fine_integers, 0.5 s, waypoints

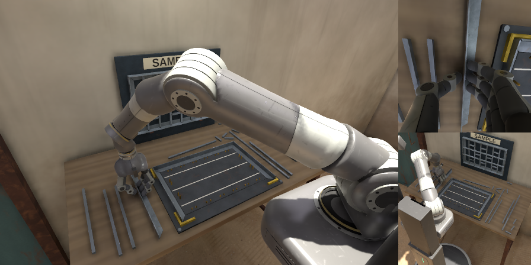R 575 387 29, 1 -7 -100, 8 -99 7, 10, tips 0 -18 175, 30 14 178, 0 16 178, -30 16 178. Base. Camera -67 455 680, 75 -39 -53, -44 -90 3
57539,38682,2896,30717,1188,125,1029,0,-1778,17548,3034,1412,17785,0,1580,17787,-3034,1559,17767,0,0,0

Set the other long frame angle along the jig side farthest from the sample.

57540,38678,2901,30717,1187,125,7,0,-1167,17548,3034,1022,17838,0,776,17797,-3034,934,17773,6,-5,3
